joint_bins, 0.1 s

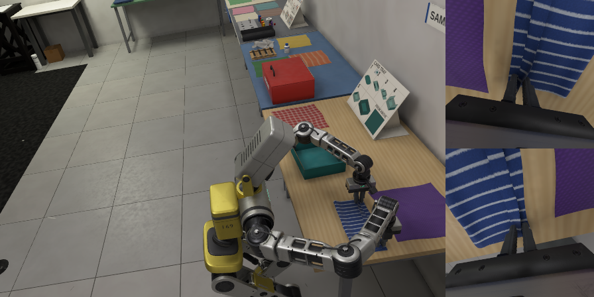R joints 103 36 -101 84 -80 88 -42, 507 -187 816, 0 0 -100, 100 -3 0, 12. L joints 108 13 -110 73 -69 81 -37, 512 48 816, 0 0 -100, -100 3 0, 13. Torso joints 228. Base. Camera 12 -1025 2006, -4 80 -59, 99 -7 -15

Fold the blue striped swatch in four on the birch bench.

128 128 128 128 128 128 128 29 128 128 128 128 128 128 128 23 128 128 128 128
